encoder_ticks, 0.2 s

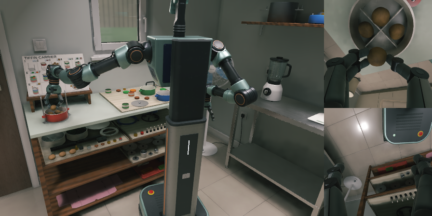R joints -50 17 139 11 -87 -77, 160 -267 794, 0 0 -100, 0 100 0, 126, tips 0 -75 146, 12 74 147, -12 74 147. L joints 13 63 62 51 -90 53, 390 716 908, -8 15 -99, -22 -97 -13, 29, tips 0 23 145, 12 -24 147, -12 -23 146. Torso joints 741. Base. Camera -1101 471 1465, 88 -29 -38, -31 -95 3
1474,2246,3629,2174,1054,1173,126,0,-75,146,12,74,147,-12,74,147,2196,2767,2754,2625,1025,2652,29,0,23,145,12,-24,147,-12,-23,146,741,0,0,2048

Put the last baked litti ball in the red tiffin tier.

1474,2247,3629,2174,1054,1173,126,0,-75,146,12,74,147,-12,74,147,2207,2759,2749,2614,1019,2659,14,0,10,141,12,-12,144,-12,-13,144,741,0,0,2048
